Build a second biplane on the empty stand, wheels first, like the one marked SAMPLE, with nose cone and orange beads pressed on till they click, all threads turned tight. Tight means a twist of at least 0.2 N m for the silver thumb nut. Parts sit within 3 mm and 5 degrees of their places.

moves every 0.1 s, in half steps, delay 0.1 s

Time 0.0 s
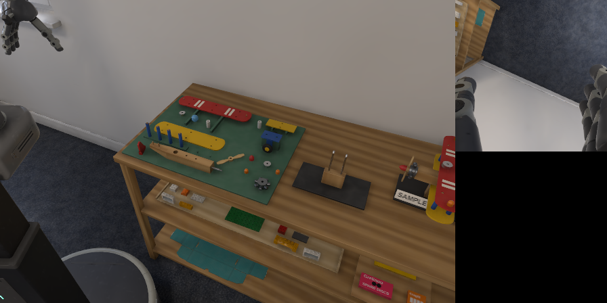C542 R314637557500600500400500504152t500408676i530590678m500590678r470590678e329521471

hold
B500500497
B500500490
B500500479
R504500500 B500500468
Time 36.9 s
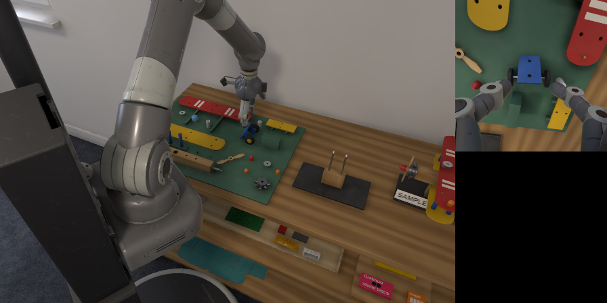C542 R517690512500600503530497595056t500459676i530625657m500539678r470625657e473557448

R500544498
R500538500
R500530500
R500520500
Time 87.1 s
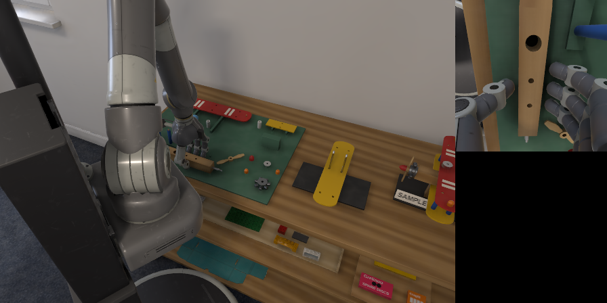C542 R464708475503600505543494590046t500464676i530533678m500533678r470534678e451546440

hold
Rt500504500i500496500m500496500r500496500
Rt500512500i500488500m500488500r500488500
hold
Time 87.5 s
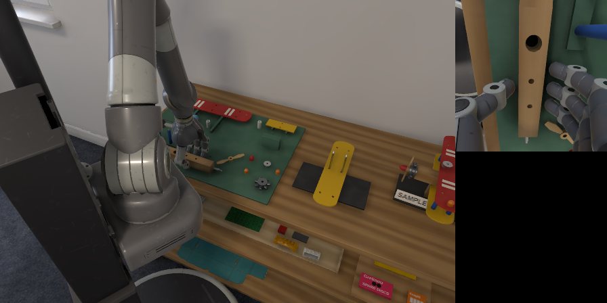C542 R464708475503600505543494590045t500464676i530533678m500533678r470533678e451546440

Rt500511500i500490500m500490500r500489500
Rt500504498i500500499m500499499r500499499
Rt500510496i500497498m500496498r500497498
Rt500517493i500493497m500493497r500493497
Rt500517493i500492497m500491497r500492497
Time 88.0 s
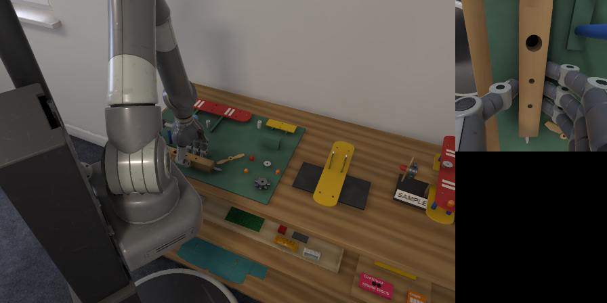C542 R464708475503600505543494590029t500472676i530524678m500524678r470524678e451546440

R500498500t500518494i500490497m500490497r500490497
R500496500t500517494
R500492500
R500486500
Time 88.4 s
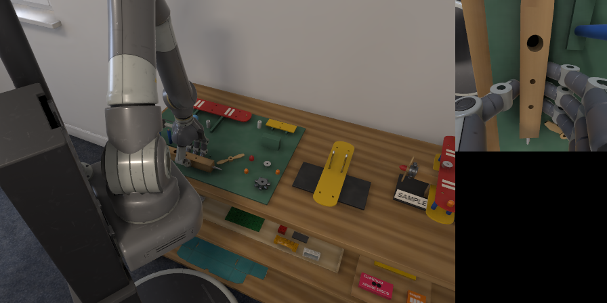C542 R464708475503600505543494590027t500474675i530524677m500524678r470524677e451546440

R500478498
R500470498
R500462500
R500462500
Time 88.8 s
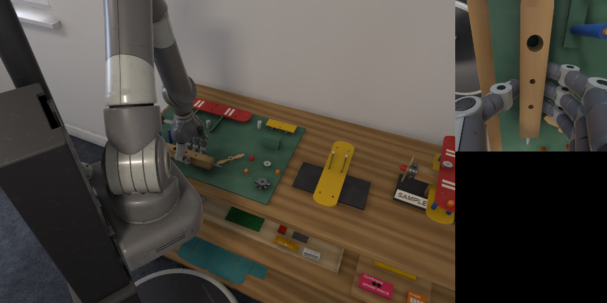C542 R464704475503600506543494590027t500474675i530524677m500524678r470524677e450542436

R500468500
R500476500
R500484500
hold
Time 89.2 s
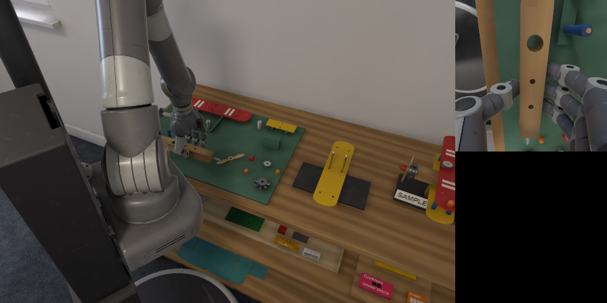C542 R464697475503600506543494590027t500474675i530524677m500524678r470524677e448538430

hold
hold
R506488498500506500500e492494492
R516476497500512500500e493488482
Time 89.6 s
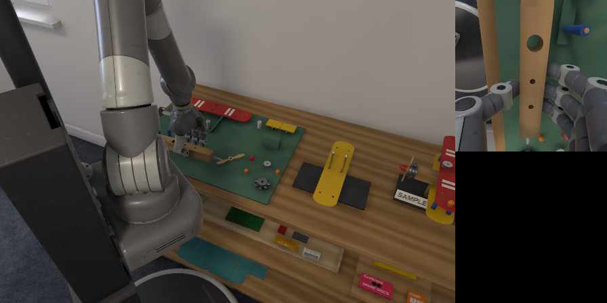C542 R464695475503600505544494590027t500474675i530524677m500524678r470524677e447538430

R528466491500522500500e499482474
R543458486500534502500e502480468
R559454483500546500500e502480466
R569456479500554500500e503484470
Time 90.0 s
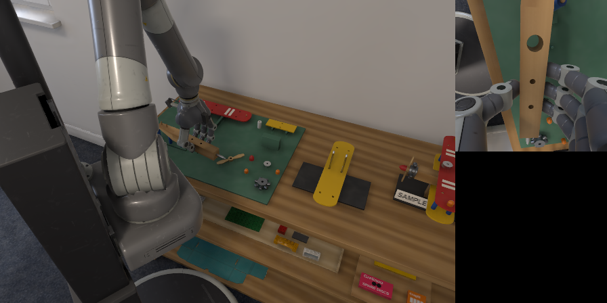C542 R472687472503600505562494578027t500474675i530524677m500524678r470524677e447534424

R573462480500558500500e505490478
R575468480500558500500
R575474480498558498500
R573476480498558498500
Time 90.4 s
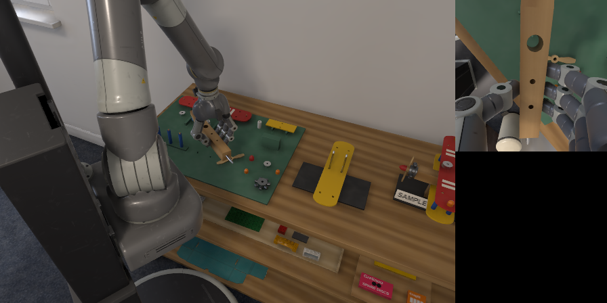C542 R486680468505600504587494549027t500474675i530524677m500524678r470524677e448531419

R573476482500558500500
R575478480500558500500
R577482480500558498500
R575482480500558498500
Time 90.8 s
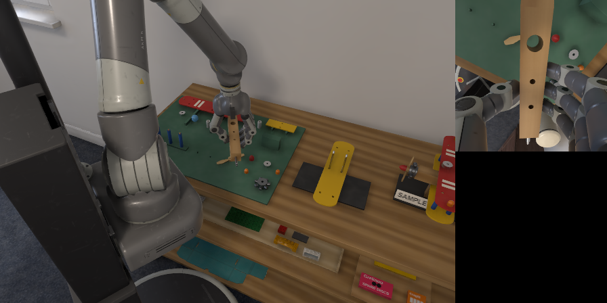C542 R505674463506600500600494499027t500474675i530524677m500524678r470524677e450531419

R575482480500558498500
R575484480498556498500
R575484480498556500500
R575486480500558500500e514524539
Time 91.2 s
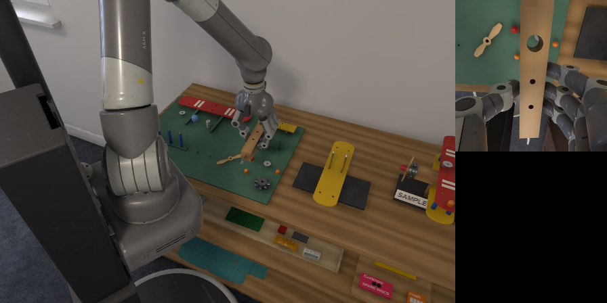C542 R522670458506600497590494456027t500474675i530524677m500524678r470524677e453534425

R575486480500558498500
R575486480500558498500
R575488480500558498500
R575490478500556498500
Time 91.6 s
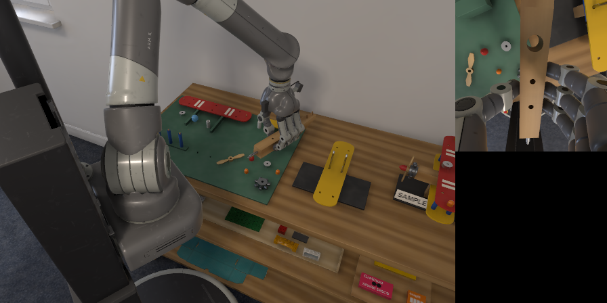C542 R536668454504600495565494424027t500474675i530524677m500524678r470524677e458540434

R575490480500556498500
R575490480500558498500
R575492478500558500500
R575494478500556500500
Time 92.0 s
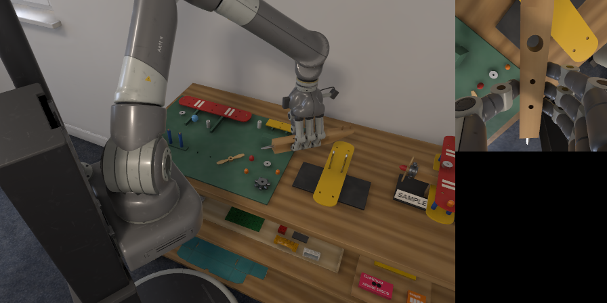C542 R555665449502600493519493402027t500474675i530524677m500524678r470524677e466548442

R575498480500556498500
R573500480500556498500
R565504481500552498500m500489496
R557506483500542498500
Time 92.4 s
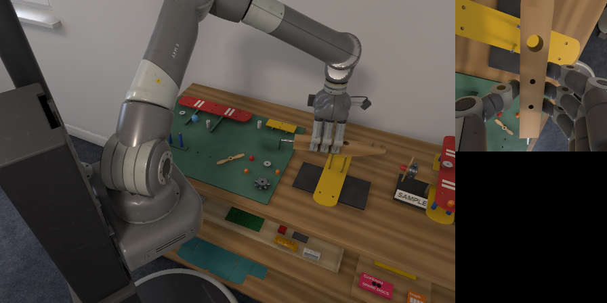C542 R570665445499600493481492402027t500474675i530524677m500524678r470524677e479559448

R541506488500530500500
R524506491500520500500
R510504496
R502500500
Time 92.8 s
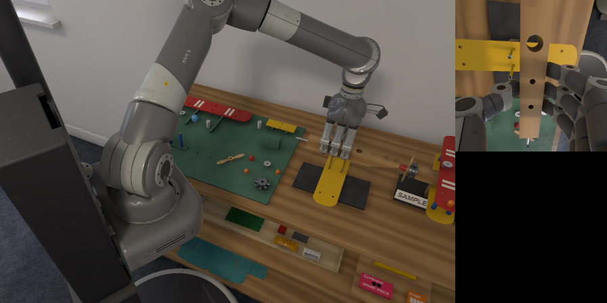C542 R580667442496600493456492411026t500474675i530524677m500524677r470524677e488566450

hold
R500498500500500498500
hold
hold
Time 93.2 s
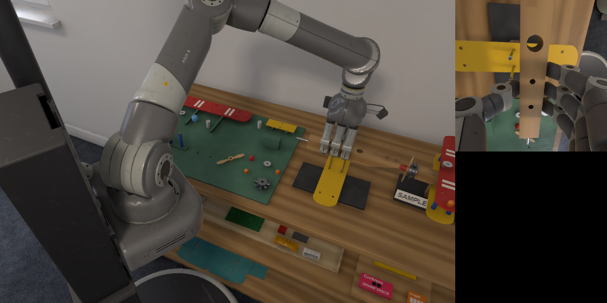C542 R580667442497600493456492411026t500474675i530524677m500524677r470524677e488566450

R504500502
R508502506
R515506513
R519508517
